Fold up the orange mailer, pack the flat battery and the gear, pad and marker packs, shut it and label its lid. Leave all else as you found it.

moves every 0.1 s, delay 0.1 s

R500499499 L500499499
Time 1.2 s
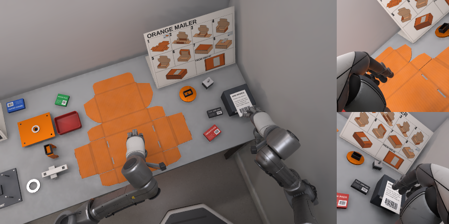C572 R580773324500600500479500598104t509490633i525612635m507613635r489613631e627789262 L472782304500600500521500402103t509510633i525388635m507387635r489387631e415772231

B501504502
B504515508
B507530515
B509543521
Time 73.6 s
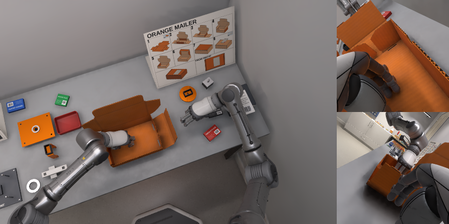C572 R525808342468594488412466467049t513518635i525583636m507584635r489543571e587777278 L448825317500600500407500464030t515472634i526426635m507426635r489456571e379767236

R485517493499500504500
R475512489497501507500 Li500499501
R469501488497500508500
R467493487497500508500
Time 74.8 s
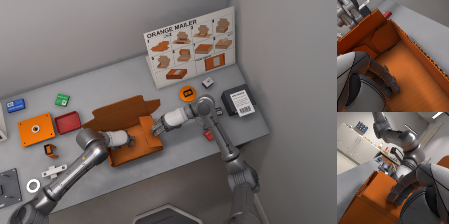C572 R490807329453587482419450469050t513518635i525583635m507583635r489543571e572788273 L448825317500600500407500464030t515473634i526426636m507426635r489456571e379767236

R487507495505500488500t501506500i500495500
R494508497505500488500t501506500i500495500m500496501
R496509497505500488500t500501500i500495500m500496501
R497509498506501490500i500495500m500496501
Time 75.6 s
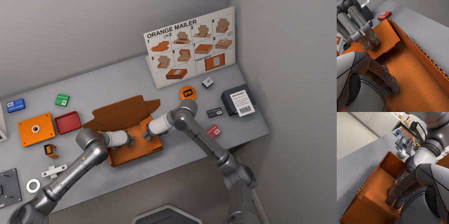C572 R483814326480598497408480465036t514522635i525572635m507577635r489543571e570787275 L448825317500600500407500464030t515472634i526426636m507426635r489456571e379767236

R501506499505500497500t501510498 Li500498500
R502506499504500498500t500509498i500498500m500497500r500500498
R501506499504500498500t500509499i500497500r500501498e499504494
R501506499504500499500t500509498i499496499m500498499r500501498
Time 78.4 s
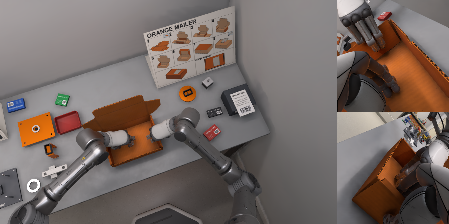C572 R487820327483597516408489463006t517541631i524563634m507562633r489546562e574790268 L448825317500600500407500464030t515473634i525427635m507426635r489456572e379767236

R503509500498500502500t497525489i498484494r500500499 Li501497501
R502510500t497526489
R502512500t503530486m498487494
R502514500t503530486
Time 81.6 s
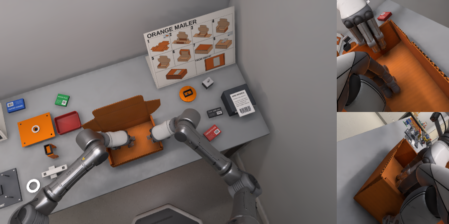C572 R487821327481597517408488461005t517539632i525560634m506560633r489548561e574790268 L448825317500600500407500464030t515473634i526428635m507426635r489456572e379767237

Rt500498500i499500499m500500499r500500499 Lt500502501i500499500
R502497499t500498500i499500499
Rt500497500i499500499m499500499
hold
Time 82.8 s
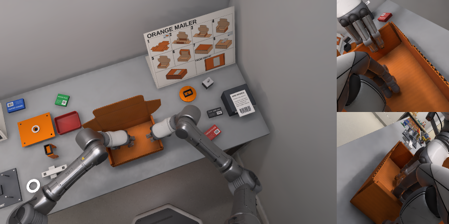C572 R487814327487599509407491464024t515531633i525570635m506571634r489545566e573787274 L448818316500600500407500464032t514474634i525426635m507426635r489456572e376764236

R499458501491502487500t499497501i501504501r500499505 L500447492
R506464503494506491500m500502501 L490454488
R515473506497511496500t500498500i500502500m500502500 L476464483t500499500
R521484508499515499500r500500501 L463479479
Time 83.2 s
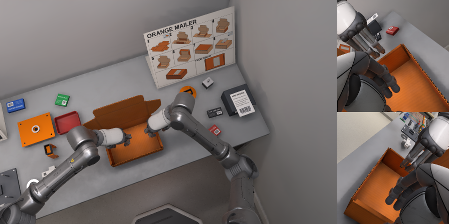C572 R489800329500600501405501470030t515527634i526574636m507574635r489544571e570781283 L445801313500600501407500464030t515473634i525426635m507426635r489456572e371758236

R525493510499518500500t500499500 L455491476
R526499511500518500500t500499500i500502500m500501500 L451498475
R526500511500518500500t500498500m500502500 L452499476
R526500511500519499500e511506487 L461499481
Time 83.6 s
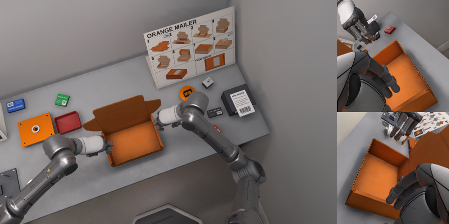C572 R501797334500600500400500498034t515526634i525576635m507576635r489544571e579782278 L425797302500600501407500464030t515472634i525426635m507426635r489456572e356751220

R526500511500519499500t500498500i500502500m500502500e509506487 L473499487
R526501511500518500500 L486499493
R526500511500518500500t500498500i500502500m500502500
R526500511500518499500m500501500
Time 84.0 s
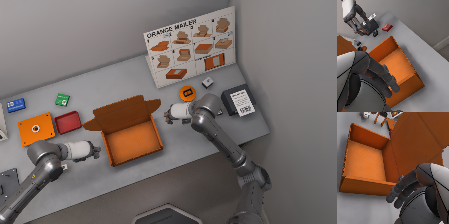C572 R512797339500600499403501525038t514524634i526578635m507578635r489544571e583784273 L417797299500600500407500464030t515472634i525426635m507426635r489456572e353749215

R526500511500519499500t500498500i500501500m500502500 L501500499
R526500511500519499500m500501500
R526499511501518499500t500498500i500501500m500501500
R526499510501518499500i500501500m500501500e502504491
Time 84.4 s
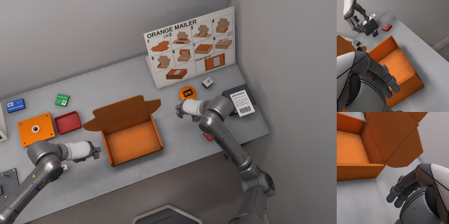C572 R521797343501600498412502548041t514522634i526579635m507579635r489544571e586784269 L417797298500600500407500464030t515472634i525426635m507426635r489456572e353749215

R526499510501518499500i500502500m500502500e500505492
R526500510500518499500t500499500
R526500511500519499500t500498500i500502500
R526500511500519499500m500501500
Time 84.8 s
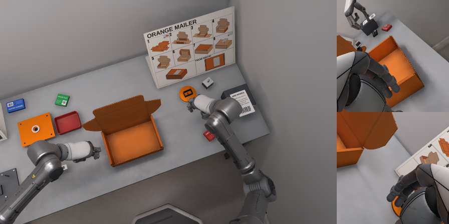C572 R532797348501600498428502569044t514521634i526581635m507581635r489544571e587786265 L417797298500600500407500464030t515472634i525426635m507426635r489456572e353749215

R526500511500518499500i500502500m500501500
R525500511500518499500t500499500i500501500m500501500
R525500511501519500500t500498500i500501500m500502500
R525504511501519499500i500501500
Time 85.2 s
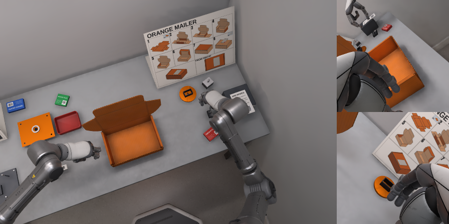C572 R543798354501600497450503586047t513519634i526582635m507582635r489544571e588787264 L417797298500600500407500464030t515472634i525426635m507426635r489456572e353749215

R525511510500517499500
R519526507500513499500
R512540504500508499500
R505539501500504499500
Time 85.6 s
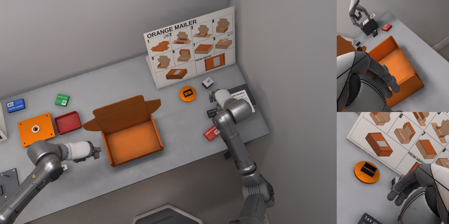C572 R553808358501600497471503596050t513518634i526583635m507584635r489544571e586790259 L417797298500600500407500464030t515472634i525426635m507426635r489456572e353749215

R501529500
R499515499
R499505498
hold
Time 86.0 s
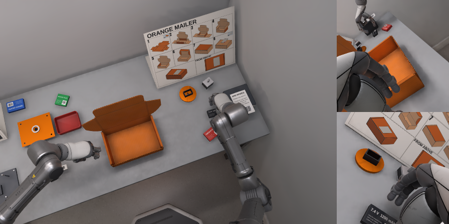C572 R553816358501600497472503596050t513518634i526583635m507584635r489544571e584792257 L417797299500600500407500464030t515472634i525426635m507426635r489456572e353749215

hold
R502512500
R504524501
R504524500
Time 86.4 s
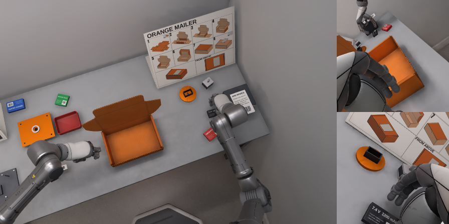C572 R554820358501600497472504596050t513518634i526583635m507584635r489544571e584792256 L417797298500600500407500464030t515472634i525426635m507426635r489456572e353749215

R502516499
R500508498
hold
R500500499
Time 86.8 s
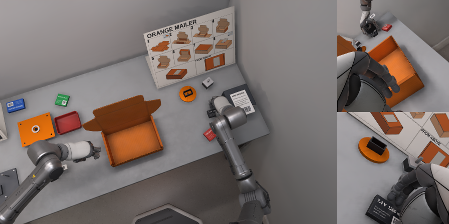C572 R554825358501600497472503596050t513518634i526583635m507584635r489544571e583793254 L417797298500600500407500464030t515472634i525426635m507426635r489456572e353749215

Rt500502500i500499500m500498500
Rt501505500i500495500m500495500
R500500499t501508500i500492500m500492500
Rm500497500
Rt500509499m500496499r500500499
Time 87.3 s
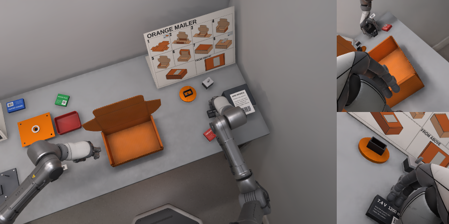C572 R554826359501600497472503596041t514522634i526580635m507579635r489544571e583793254 L417797298500600500407500464030t515472634i525426635m507426635r489456572e353749215

Rt502522495i499490498m500490497r500500497
Rt503534488i498483495m499483494
Rt503535486i498481494m499482493r500500497
Rt503535486i498480494m499480493r500500497
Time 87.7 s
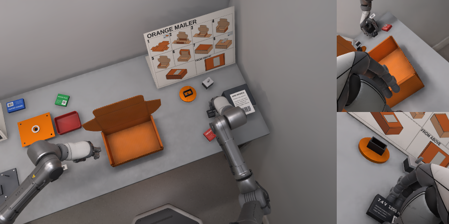C572 R554826358501600497472503596030t515529633i526576635m506576635r489544568e583793254 L417797298500600500407500464030t515472634i525426635m507426635r489456572e353749215

Rt503535486r500500497
Rt503534486m500481493r500500497
Rt503532488i498482495m500483494r500501497
Rt502528490i498484496m499485495r500501497
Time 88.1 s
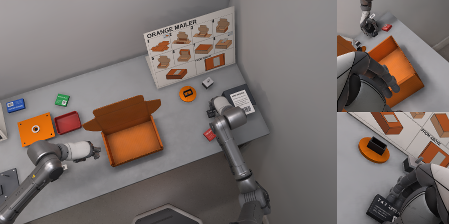C572 R554826358501600497472503596030t515529634i526575635m507575635r489544565e583793254 L417797298500600500407500464030t515472634i525426635m507426635r489456572e353749215

R500496499t501524492i498487497m499487496r500501497
R500478499t501521493i498488497m499488496e499497507
R500457500t501519494i498489497m500489496r500501498
R499446500t501518495i499490498m500490497
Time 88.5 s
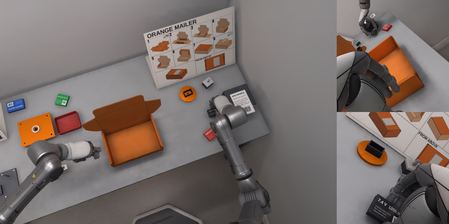C572 R554820358501600497472503596031t515529634i526575635m507575635r489545562e583793254 L417797299500600500407500464030t515472634i525426635m507426635r489456572e353749215

R496446498t501521494i499489497m500489496r500501499
R484455492t502526492i499486497m499486496
R469467487500499500500t502528491i498486496m499486495
R458482482t502530490i498484496m499484495
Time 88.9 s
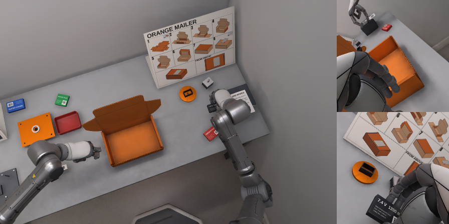C572 R550801357501600497472503596031t515528634i526575635m507575635r489546560e585789261 L418797299500600500407500464030t515472634i525426635m507426635r489456572e353749215

R452493479500499500500t502529490i498485496m500485495
R450498478t502528491
R450499479499498501500t502527491i498486496m499486495
R450500479t502526492i498487497m499487495
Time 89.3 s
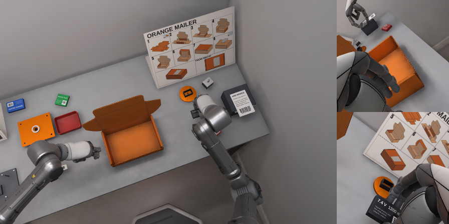C572 R530798348501600498471503596030t515528634i526574635m507575635r489546560e576793262 L417797298500600500407500464030t515472634i525426635m507426635r489456572e353749215

R451500479500499500500t501524493i498488497m499488496
R451500478500499500500t501523493i499489497
R451500478500498500500t501522493m500489496
R451499479t501522494
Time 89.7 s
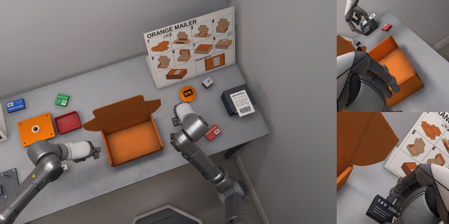C572 R509798339501600498469503595031t515528634i526574635m507575635r489546560e564796261 L417797298500600500407500464030t515472634i525426635m507426635r489456572e353749215

R451500479t501522494
R451500479499499501500t501523493
R451500479499498501500t501523493e479498509
R452502479t501523493e484496512
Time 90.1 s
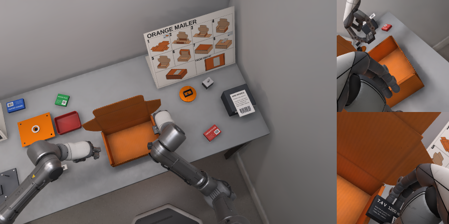C572 R488798330501600497468503595031t515528634i526574635m507575635r489546560e550798261 L417797298500600500407500464030t515472634i525426635m507426635r489456572e353749215

R455507480500499500500t501524493m499488496e489494513
R467522484t501525492i498489497e496499502
R480538490500499501500t501525492e503504490
R492549495t501525492
